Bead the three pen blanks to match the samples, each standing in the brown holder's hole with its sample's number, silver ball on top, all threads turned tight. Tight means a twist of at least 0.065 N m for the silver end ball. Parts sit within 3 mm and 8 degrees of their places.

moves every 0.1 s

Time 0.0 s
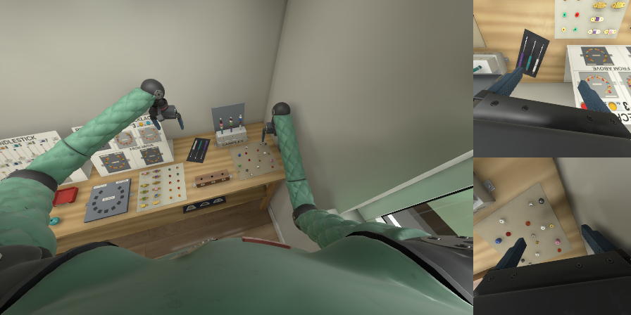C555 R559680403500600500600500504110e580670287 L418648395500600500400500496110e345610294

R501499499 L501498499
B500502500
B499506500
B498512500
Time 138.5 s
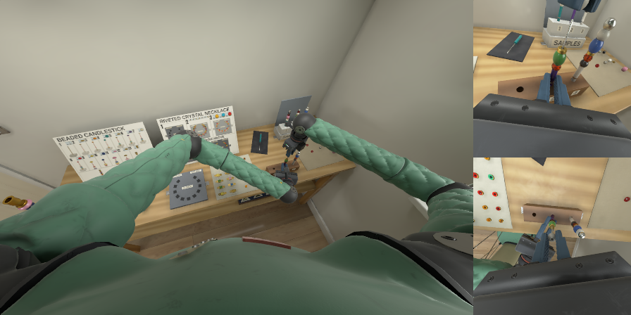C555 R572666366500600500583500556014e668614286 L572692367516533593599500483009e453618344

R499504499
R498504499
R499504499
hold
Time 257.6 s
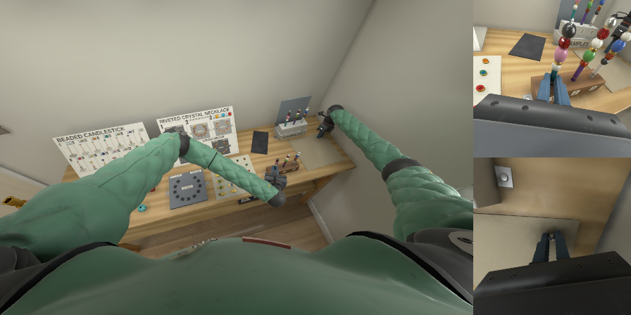C556 R648708433500600500583500556013e649619310 L558692363516533593599500483009e442617344

hold
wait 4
R499486498
R497475497
R491467492
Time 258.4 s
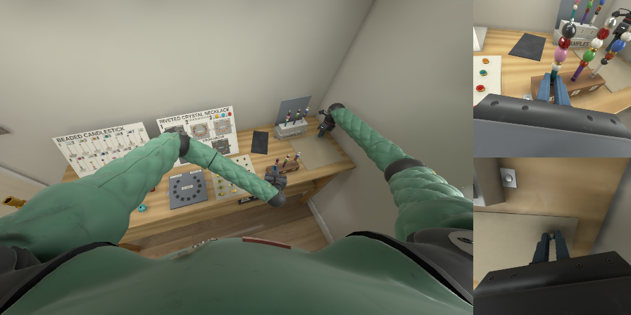C556 R648703433501600500583499556013e651617309 L558692363516533593599500483009e442617344

R481468485
R471472477e513496488
R464477472
R460480468
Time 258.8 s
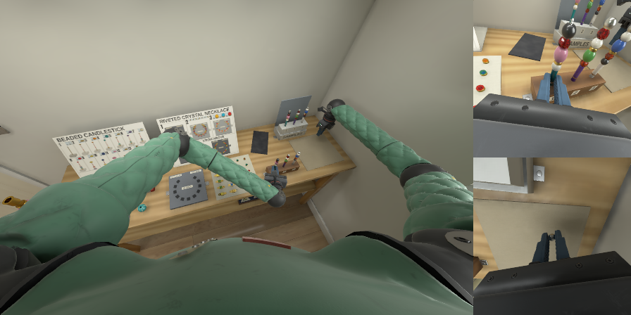C555 R638692425501600501583499556013e659615301 L558692363516533593599500483009e442617345

R458480467
R458480467
R457480467
R457480467
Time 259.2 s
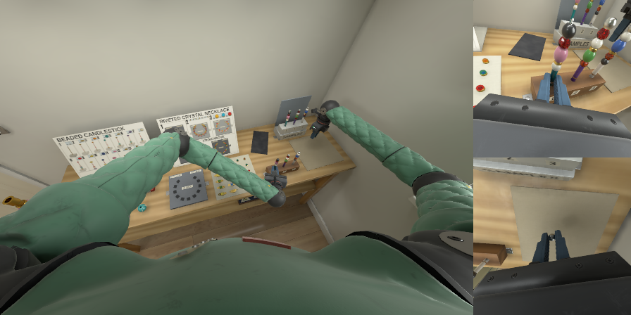C555 R622685412501600501583499556013e664614293 L558692363516533593599500483009e442617345

R456480466
R458480467
R458480468
R457480467
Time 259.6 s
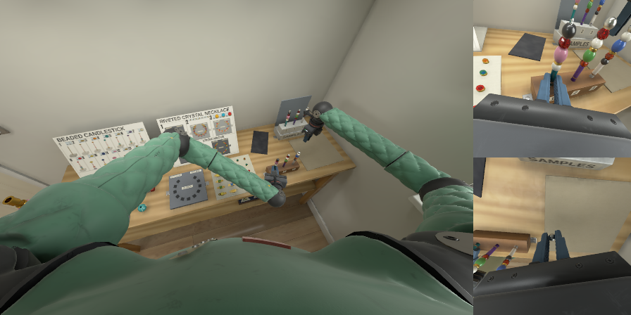C555 R604677399501600501583499556013e667615289 L558692363516533593599500483009e442617345

R458481467
R456480467
R456480467
R457480467e495505504
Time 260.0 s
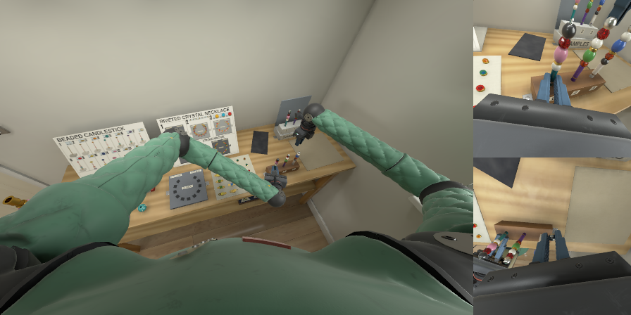C555 R590670388501600501583499556013e666616288 L558692363516533593599500483009e442617345

R458482467
R457484466
R456489465
R458495467
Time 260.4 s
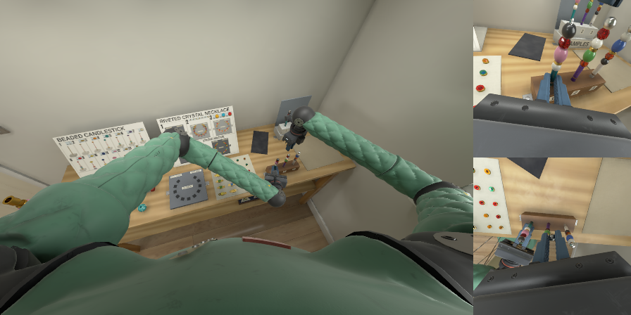C555 R571663373500600500583499556013e664619289 L558692363516533593599500483009e442617345

R461499470
R472501478
R481501486
R490500492
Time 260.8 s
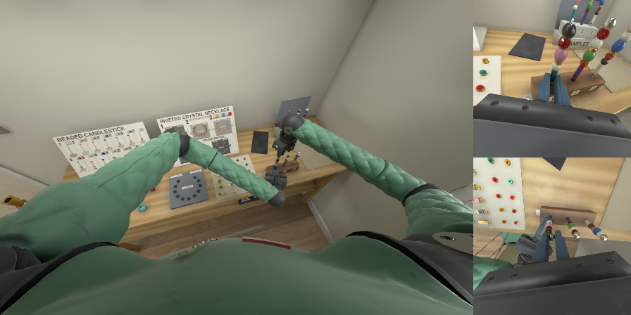C555 R559664364500600500583500556013e659625290 L558692363516533593599500483009e442617345

R495499496
hold
hold
R499498499
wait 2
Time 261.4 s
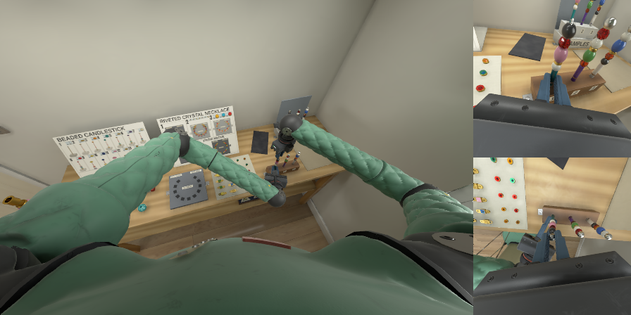C555 R558664363500600500583500556013e658625290 L558692363516533593599500483009e442617345

R500501498
R500503498
R500504497
R500504498
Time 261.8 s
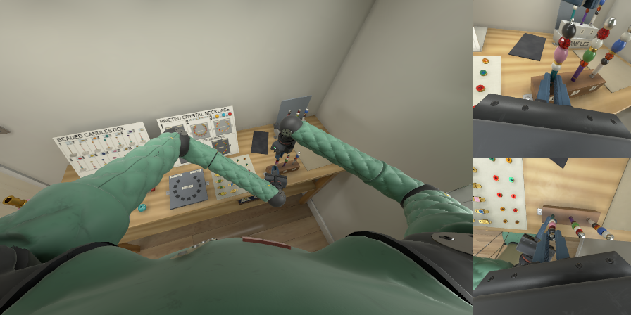C555 R558665362500600500583500556013e659625289 L558692363516533593599500483009e442617345

R500505498
R499504499
R499503499
R499502499
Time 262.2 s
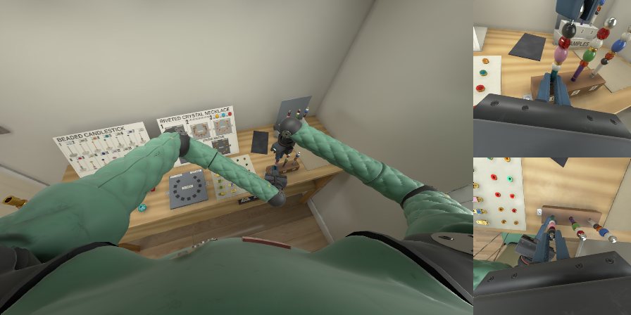C555 R558668362500600500583500556013e659626289 L558692363516533593599500483009e442617345

R499502499
R499501499
hold
R499498499 L499498499500500500500
hold
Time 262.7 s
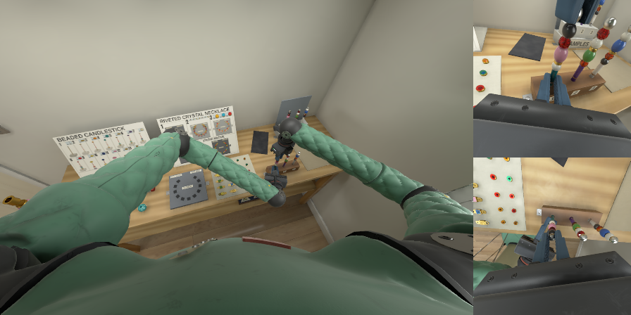C555 R558668362500600500583500556013e659626289 L558692363516533593599500483009e442617345

hold
hold
hold
hold
R499499499500507500500
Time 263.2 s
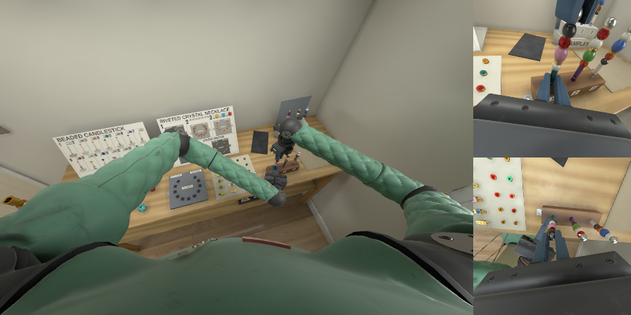C555 R558668362500600500583500555013e659626288 L558692363516533593599500483009e442617345

R499499499500518500500
R499499499500534500500
R499499499500549500500
R499499498500556500500
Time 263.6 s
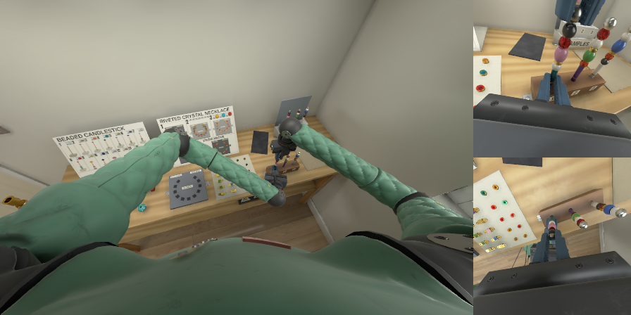C555 R558668362500600500600500504013e655632285 L558692363516533593599500483009e442617345

R499499498500558500500
R499499499500558500500
R499499499500558499500
R499499499500558499500
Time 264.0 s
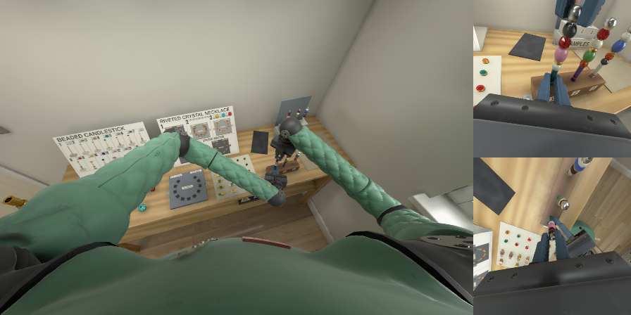C555 R558668362500600500571500430013e646644278 L558692363516533593599500483009e442617345

R499499499500557500500
R499499498500558500500
R499499498500558500500e461531485
R498499498500558499500e473520491
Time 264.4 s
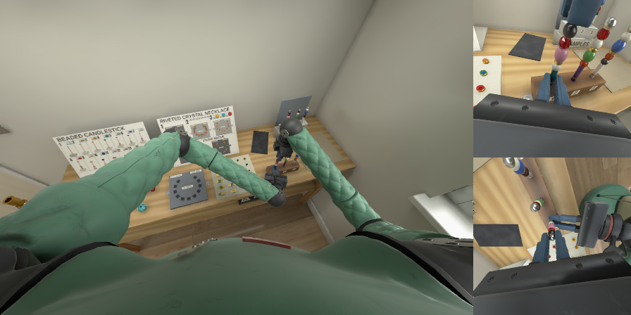C555 R558668362499600500497500400013e632657270 L558692363516533593599500483009e442617345

R499499499500553499510e488507499
R499499499500527499508e504496505
R500499499500497500500
R499499499500470500500
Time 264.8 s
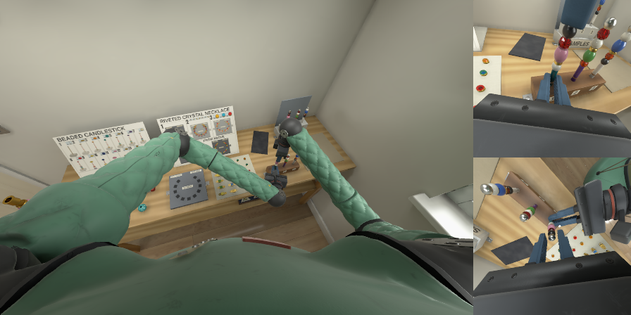C555 R558668362500600500472500404021e632658270 L558692364516533593599500483009e443617345

R499498499500454500500
R499498499500446500500e535467522
R499498499500445500500
R499498499500445500500
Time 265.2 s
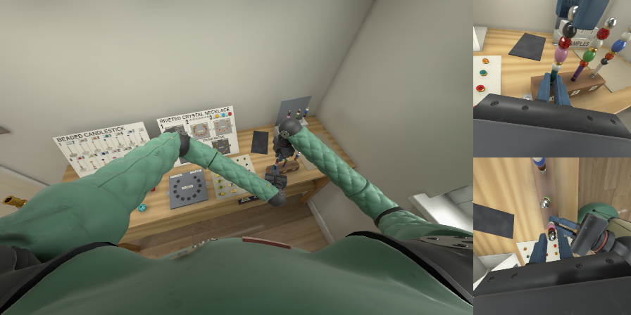C555 R558669362501600500544500410021e645646277 L558692363516533593599500483009e442617345

R499498499500445501500
R499498499500444501500
R499498499500446500500
R499498499500445500500
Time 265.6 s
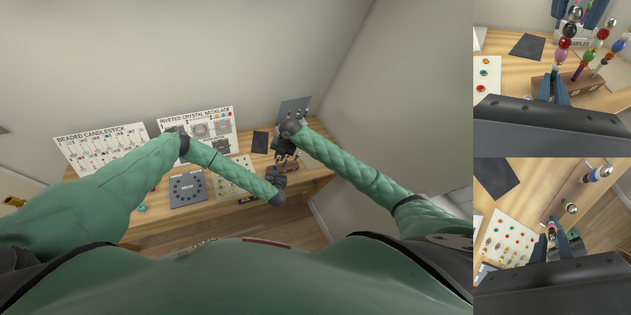C555 R558668362500600501595500469021e654634284 L558692363516533593599500483009e442617345

R499498499500445500500
R499498499500446500500
R499498499500445500500
R499498498499445500500
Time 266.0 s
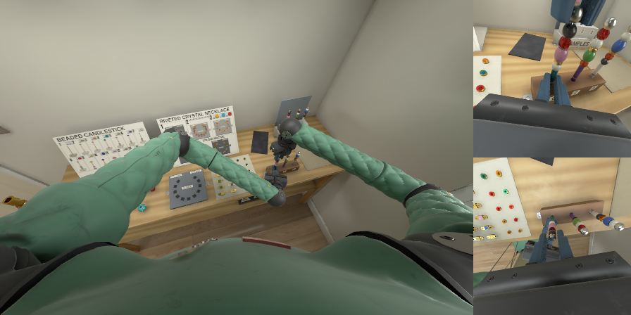C555 R558668362500600500590500544021e660624289 L558692363516533593599500483009e442617345

R499498498500446500500
R499498499500446500500
R499499499500445500500
R499499499500445500500
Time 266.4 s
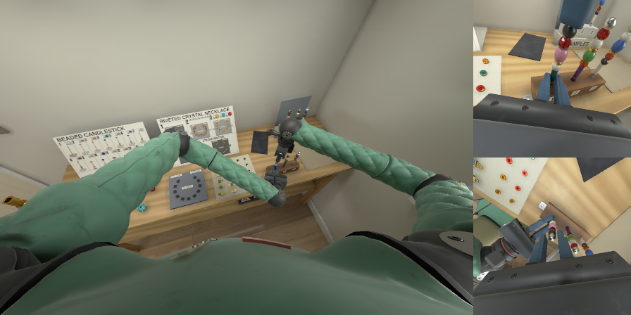C555 R558669362500600500534500594021e663616294 L558692363516533593599500483009e442617345

R498498499500446500500
R499498499500444500500
R499498499500444500500
R499498499500444500500
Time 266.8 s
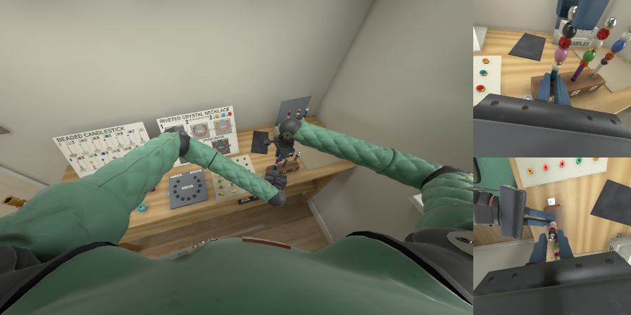C555 R558668362500600500458500591021e665609297 L558692363516533593599500483009e442617345

R499498499500445500500
R499498499500445500500
R499498499500446500500
R499499499500445500500
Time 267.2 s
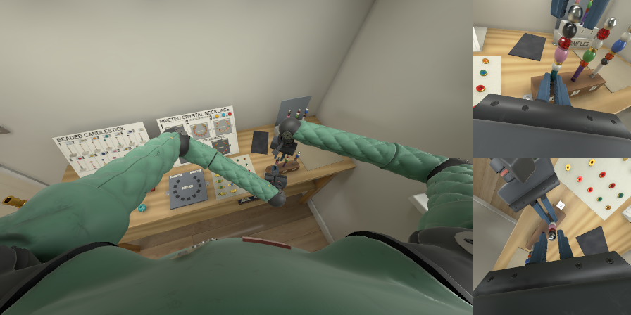C555 R558668362500600500406500535021e667603300 L558692363516533593599500483009e442617345

R499499499500453500488e503486508
R500498499501489500500
R499498499501529500500
R499499498500552500500
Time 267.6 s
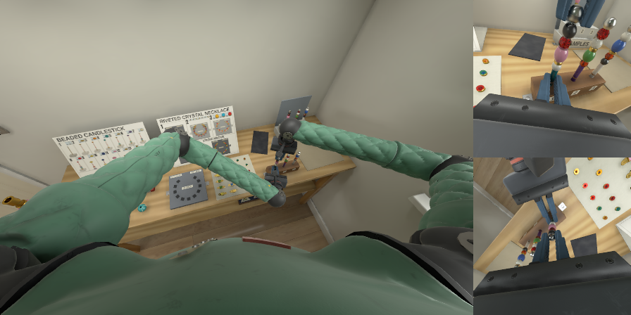C555 R558668362500600500406500535013e667601301 L558692363516533593599500483009e442617345

R499499498500556500500
R499499498500557500500
R499499499500557500500
R499499499499556500500
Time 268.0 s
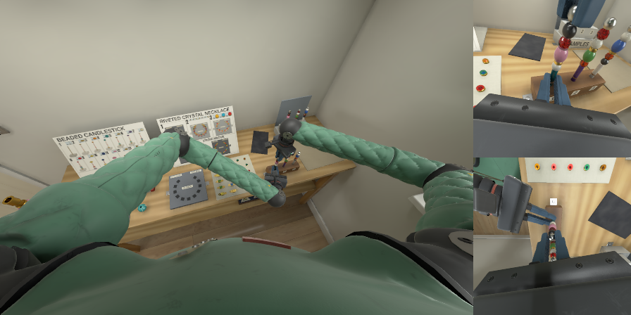C555 R558668362500600500460500592013e666607298 L558692363516533593599500483009e442617345

R499499499500556500500
R499498499500556500500
R499498498500556500500
R499499499500556500500
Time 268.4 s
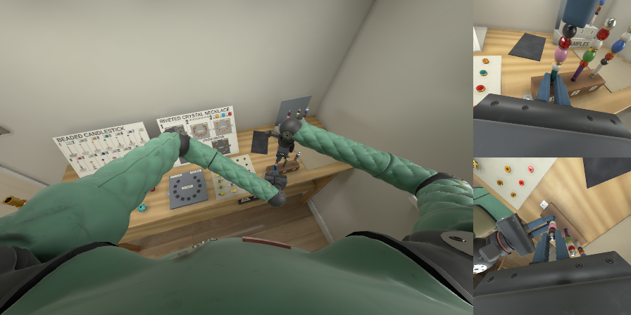C555 R558668362500600500528500596013e664614294 L558692363516533593599500483009e442617345

R499499499500556500500
R499499499500556500500
R499498499500557500500e490519492
R499498499500557500500
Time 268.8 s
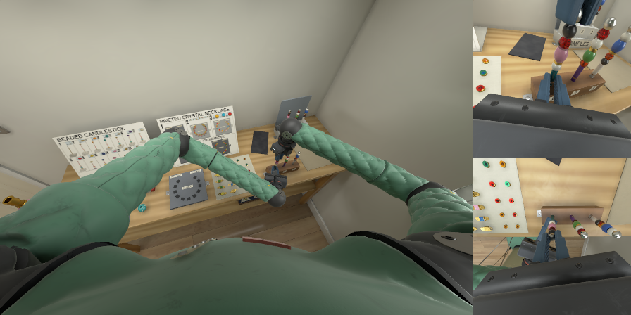C555 R558668362500600500588500547013e661622290 L558692363516533593599500483009e442617345

R499498499500557500500
R499499499500557500500 L499499499
R499499499500556500500
R499499499500557500500
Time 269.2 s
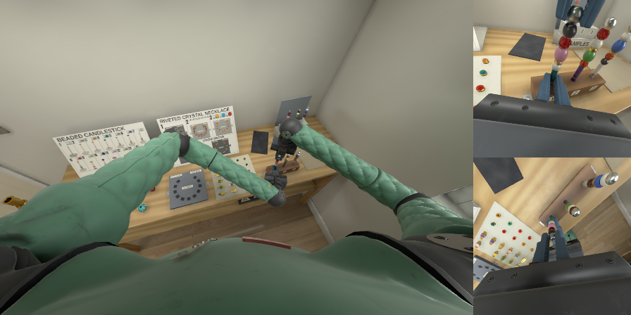C555 R558668362500600500595501469013e655632285 L558692363516533593599500483009e442617345

R499498499500556500500
R499498498500556500500
R499499498500557500500e474529487
R499499499500556499500
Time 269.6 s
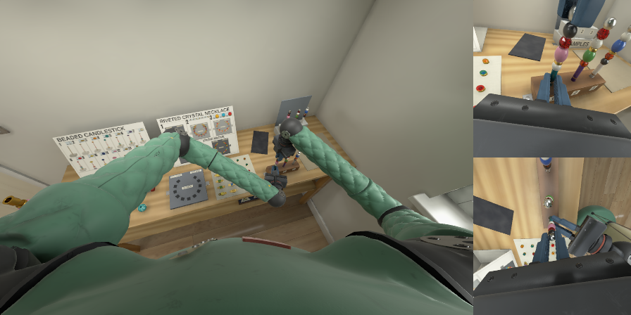C555 R558668362499600500535501406013e647644278 L558692363516533593599500483009e442617345

R499499499500556499500
R498498499500556500500
R498498498500552500500e464529486
R499499498500533500500
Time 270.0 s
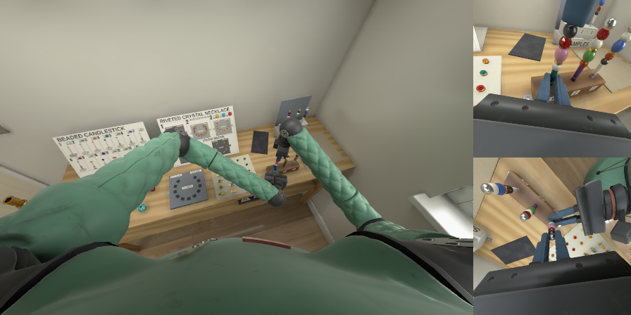C555 R558668362500600500462500408013e633657271 L558692363516532593599500483009e442617345

R499499499
hold
hold
R499498499500500500500
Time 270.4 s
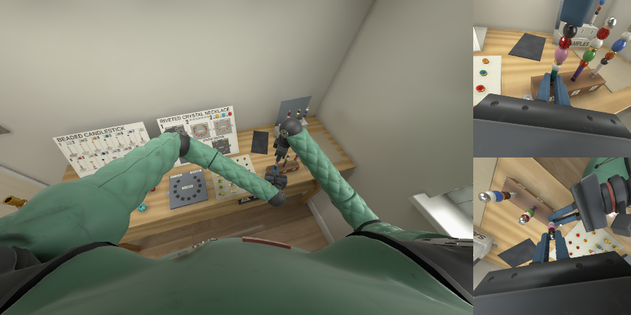C555 R558668362500600500457500410013e631659270 L558692364516533593599500483009e442617345

R499498499500499500510
R499499499500492499508
R499499499500483499500
R499498499500467500500
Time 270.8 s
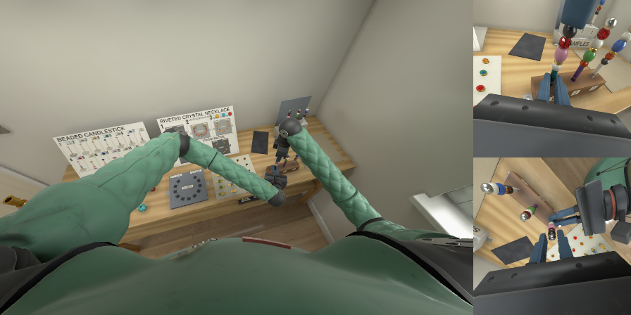C555 R558669362500600500472500404021e633657271 L558692364516533593599500483009e442617345

R499498499500454500500
R499498499500447500500e535467521
R499499499500446501500
R499498499500445501500
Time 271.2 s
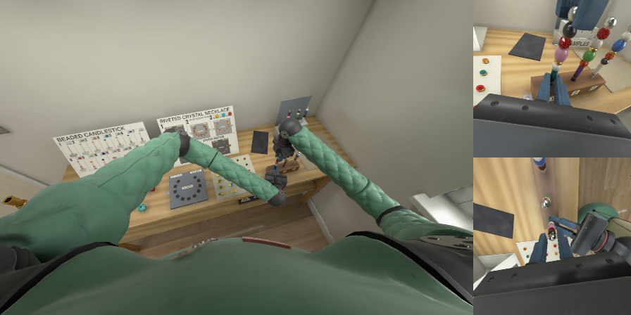C555 R558669362500600500544500410021e646645278 L558692363516533593599500483009e442617345

R499498499500445500500
R499498499500444500500
R499498499500446500500
R499498499500445500500
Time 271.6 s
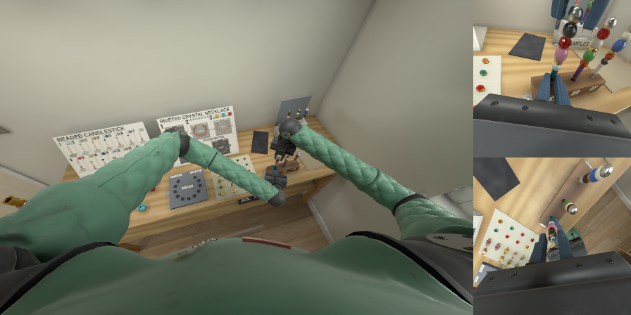C555 R558669362500600500591500459021e655633284 L558692363516533593599500483009e442617345

R499498498500445500500
R499498499499445500500
R499498499499445500500
R499498499500444500500
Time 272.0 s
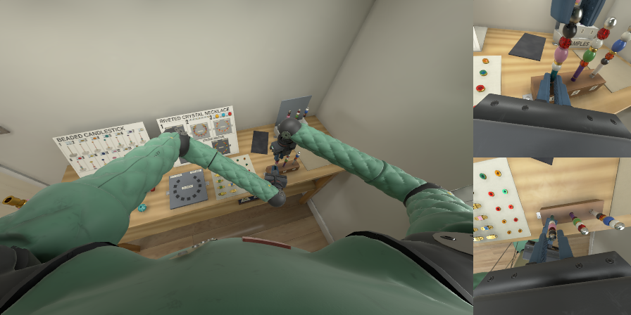C555 R558669362500600500590500544021e660624290 L558692363516533593599500483009e442617345

R499498499500445500500
R499498499500446500500
R499498499500446500500
R499498498500445500500
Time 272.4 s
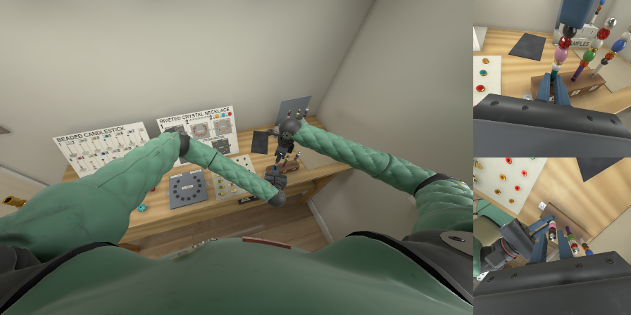C555 R558668362500600500534500594021e663615294 L558692363516533593599500483009e442617345

R498498499500445500500
R499498499500444500500
R499498499500445500500
R499498499500445500500
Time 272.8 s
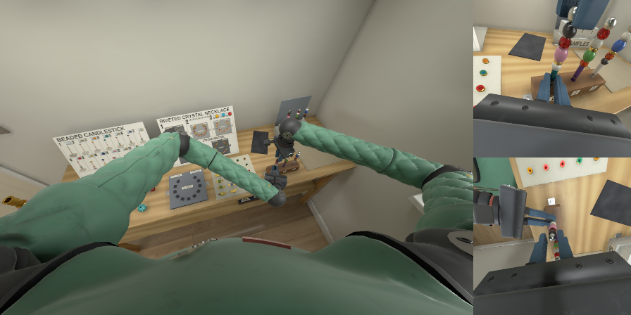C555 R558668362500600500466500594021e666609298 L558692363516533593599500483009e442617345

R499499499500445500500
R499499499500445500500
R500498499500445500500
R499498499500445500500
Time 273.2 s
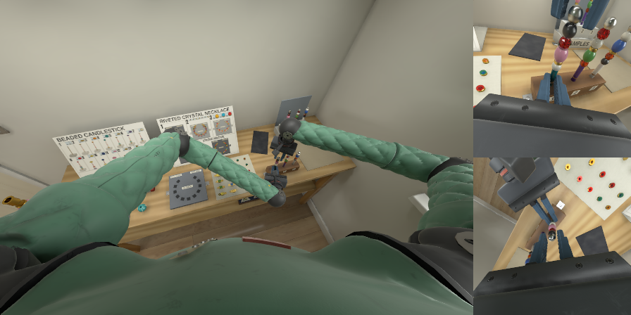C555 R558668362500600500410500544021e667603301 L558692363516533593599500483009e442617345

R499498498500453500489
R499498499500489500500
R499498499500529500500e498505499
R499499499500551500500
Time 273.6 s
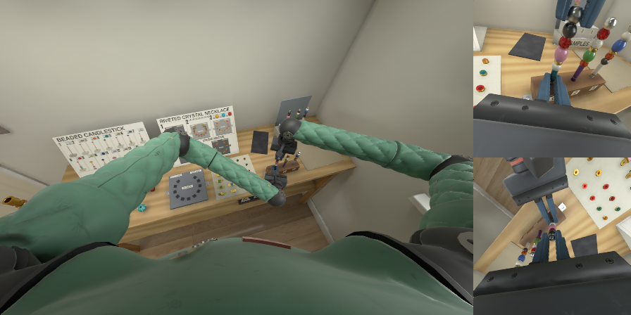C555 R558668362500600500406500535013e667601301 L558692363516533593599500483009e442617345

R499499499500556500500
R499499499500557500496
R499498499500557499500
R499498499500556499500
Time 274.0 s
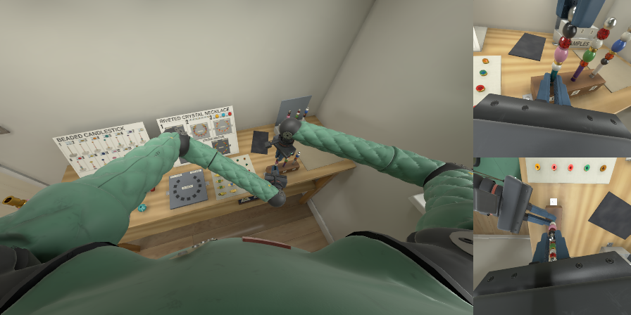C555 R558668362500600500460500591013e666607298 L558692363516533593599500483009e442617345

R499499499500556500500
R499499499500556500500
R499499498500555500500
R499499498500556500500
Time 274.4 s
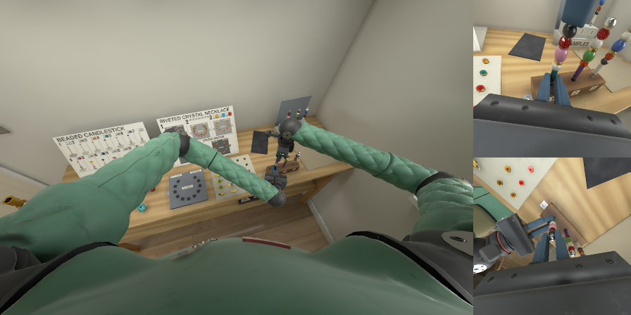C555 R558668362500600500537500593013e664614295 L558692363516533593599500483009e442617345

R499499498500556500500
R499498499500557500500
R499499499500556500500e490518493
R499499499500556500500
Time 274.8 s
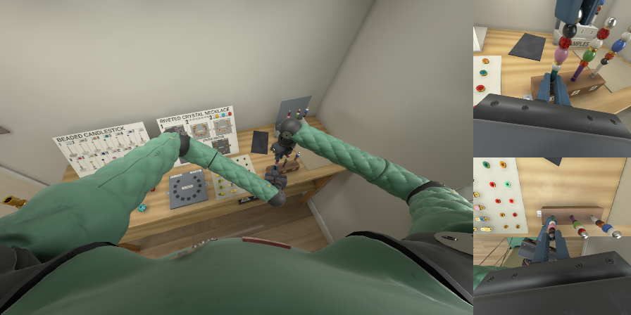C555 R558668362500600500588500547013e661622290 L558692363516533593599500483009e442617345

R499499499500556500500
R499499498500556500500
R499498498500557500500
R499499499500556500500
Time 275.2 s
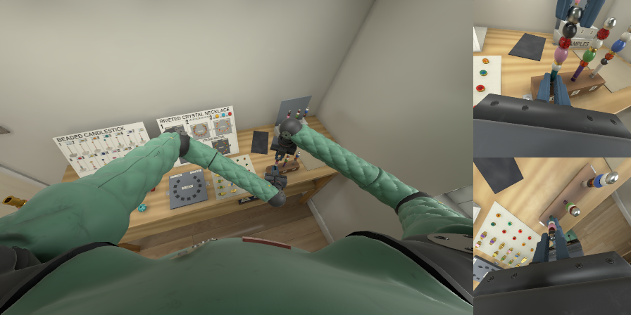C555 R558668362500600500592501460013e656631285 L558692363516533593599500483009e442617345

R499499499500556500500
R499499499499556500500
R499499499500556500500
R499499499500556500500e473529486
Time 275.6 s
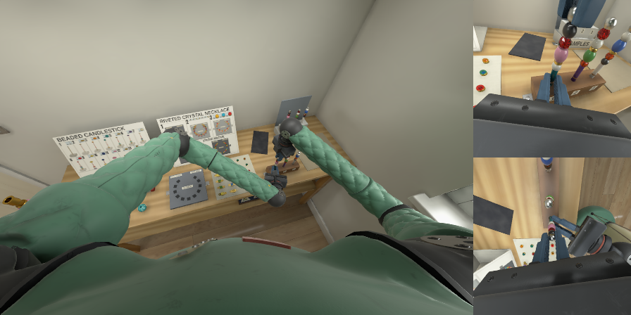C555 R558668362499600500536500407013e647643279 L558692363516533593599500483009e442617345

R499498498500556499500
R499499499500557499500
R498499499500554500500
R498499499500534500500e476519492
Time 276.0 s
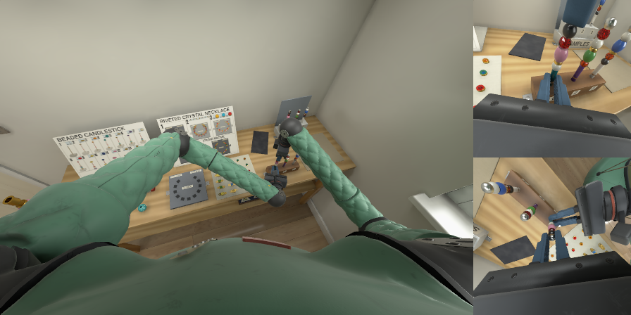C555 R558669362500600500469500405013e634656271 L558692363516533593599500483009e442617345

hold
R500499499500502499500
hold
R499499499500499500510
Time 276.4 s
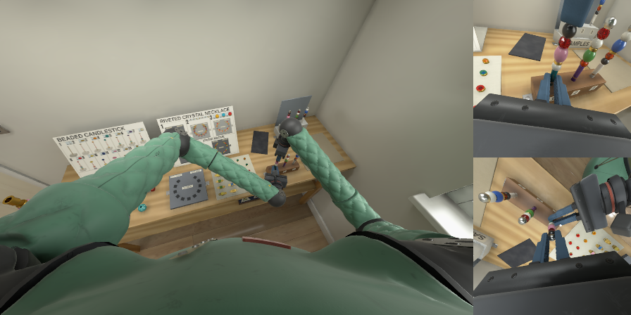C555 R558669362500600500457500410013e632657271 L558692364516533593599500483009e443617345

R499499499500492500508
R499499499500483500500
R499499499501467500500
R499498499501453500500
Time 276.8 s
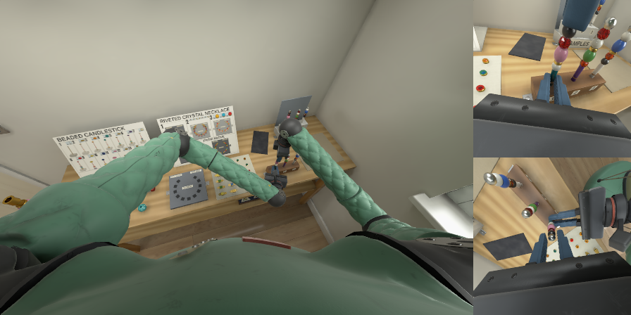C555 R558669362500600500488500401021e637654273 L558692364516533593599500483009e443617345

R499498499500446500500e533466522
R499498499500444500500
R499498499500445500500
R499498499500446500500
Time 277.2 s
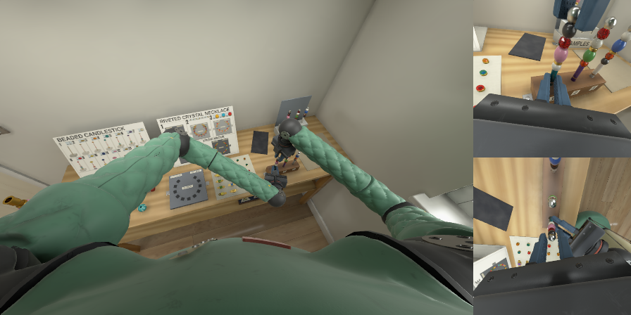C555 R558669362500600500561500421021e649641280 L558692363516533593599500483009e442617345

R499498499500445500500
R499498499500444500500
R499498499499445500500
R499498499499446500500
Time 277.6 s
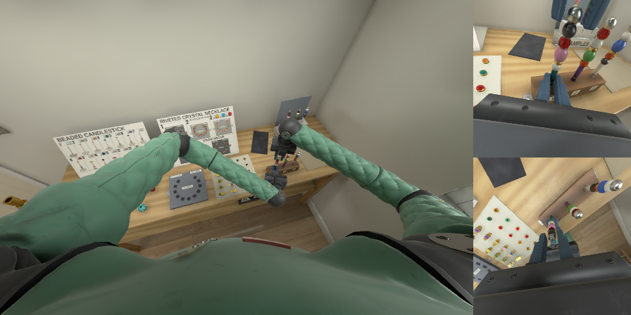C555 R558669362500600500598500478021e657630286 L558692363516533593599500483009e442617345

R499498499500446500500
R499498498500446500500
R499498498500446500500
R499498499500444500500
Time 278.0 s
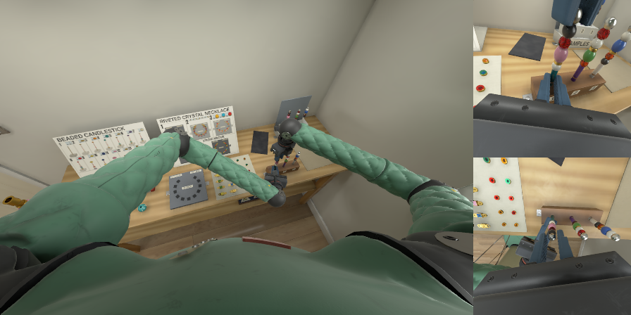C555 R558669362500600500579500561021e661621291 L558692363516533593599500483009e442617345

R499498499500444500500
R499498499500446500500
R499499499499445500500
R499499499500446500500
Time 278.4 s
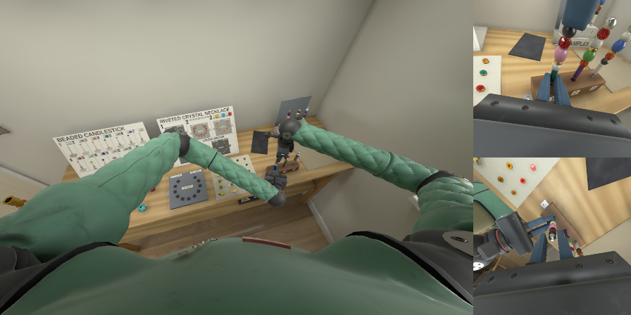C555 R558669362500600500515500599021e664613295 L558692363516533593599500483009e442617345

R499498499500446500500
R499498498500444500500
R499498499500444500500
R499498499500446500500
